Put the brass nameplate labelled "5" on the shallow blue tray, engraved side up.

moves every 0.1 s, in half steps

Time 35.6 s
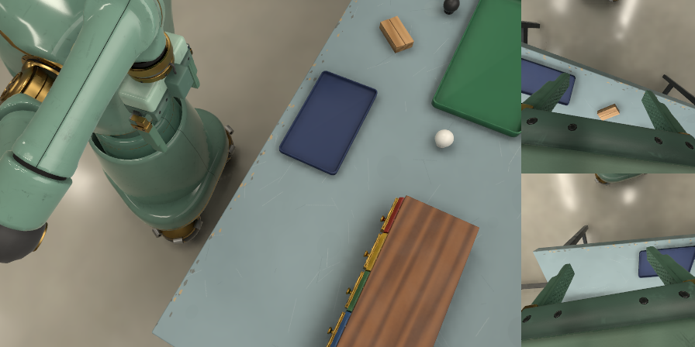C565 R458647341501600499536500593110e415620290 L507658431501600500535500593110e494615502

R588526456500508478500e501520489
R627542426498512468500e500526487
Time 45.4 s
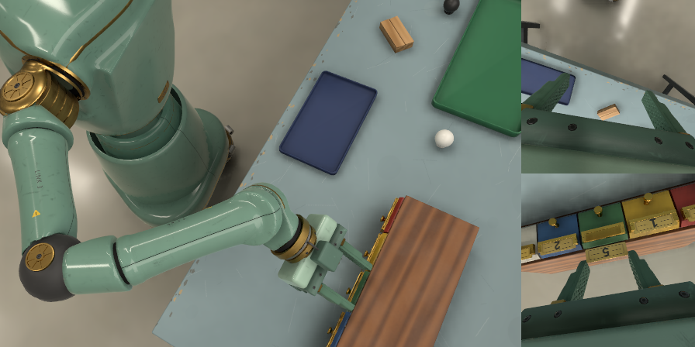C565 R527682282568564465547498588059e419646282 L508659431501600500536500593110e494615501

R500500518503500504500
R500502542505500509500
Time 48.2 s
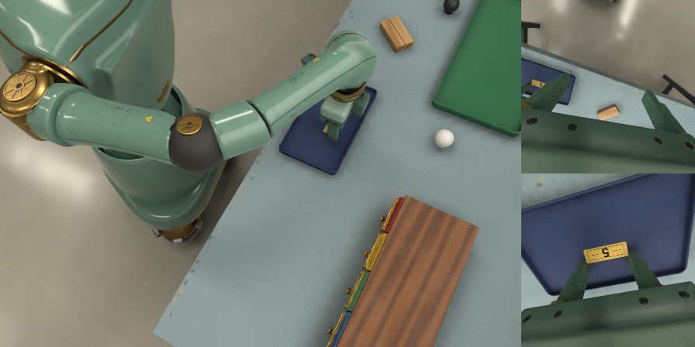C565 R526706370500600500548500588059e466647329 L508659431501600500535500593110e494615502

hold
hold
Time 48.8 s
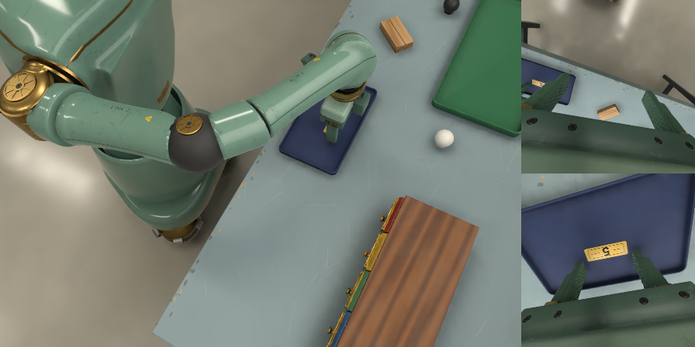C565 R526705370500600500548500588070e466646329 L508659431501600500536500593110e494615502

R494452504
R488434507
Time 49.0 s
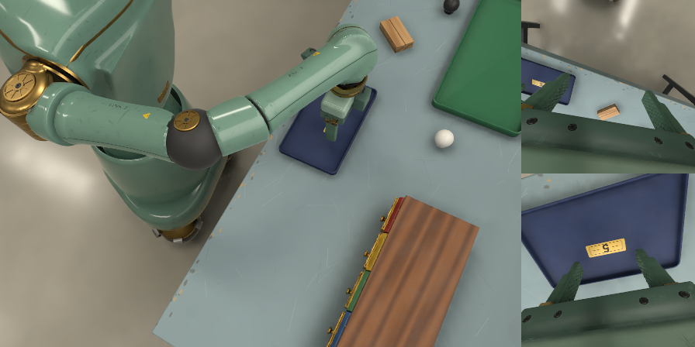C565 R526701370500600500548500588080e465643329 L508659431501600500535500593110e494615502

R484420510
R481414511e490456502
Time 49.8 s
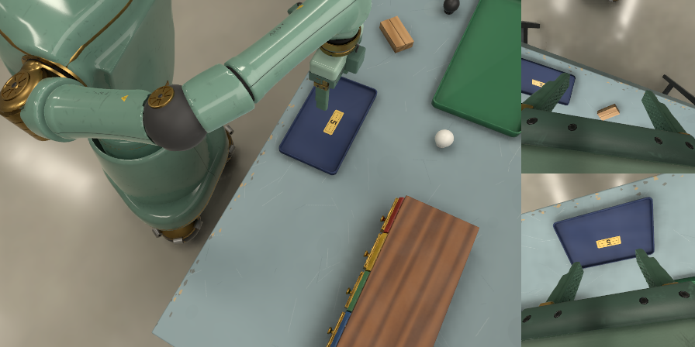C565 R521678373499600500548500588080e462630330 L508659431501600500536500593110e494615501

hold
hold
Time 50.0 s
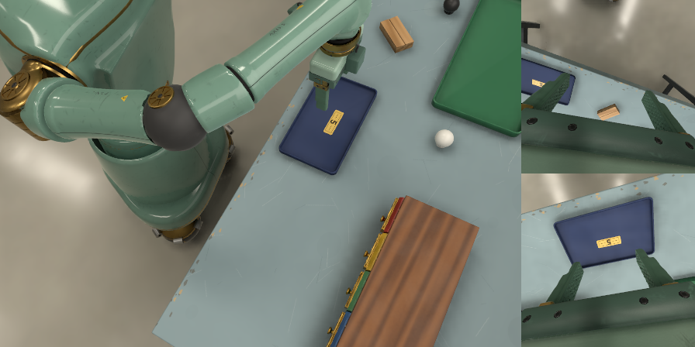C565 R520677373499600500548500588080e462630330 L508659431501600500536500593110e494615502

hold
hold
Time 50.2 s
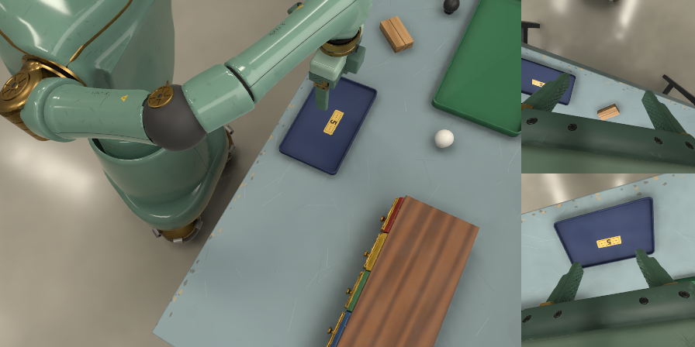C565 R520677373499600500548500588080e462630330 L508659431501600500536500593110e494615502

hold
hold
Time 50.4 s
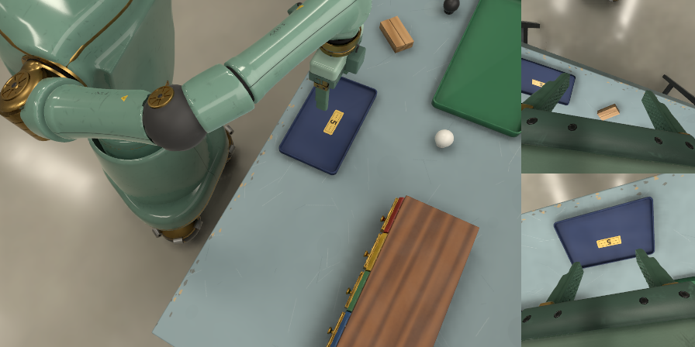C565 R520677373499600500548500588080e462630330 L508659431501600500536500593110e494615502

hold
hold
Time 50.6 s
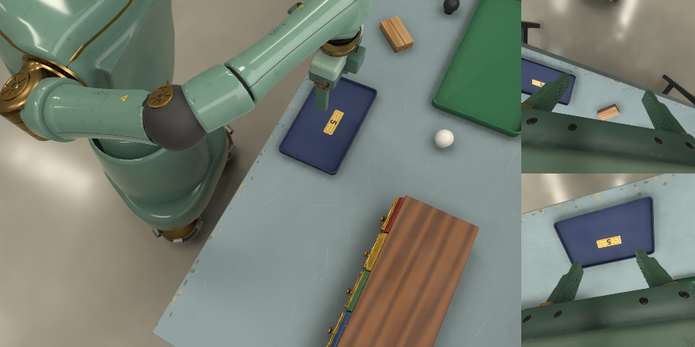C565 R520677373499600500548500588080e462630330 L508659431501600500536500593110e494615502

done
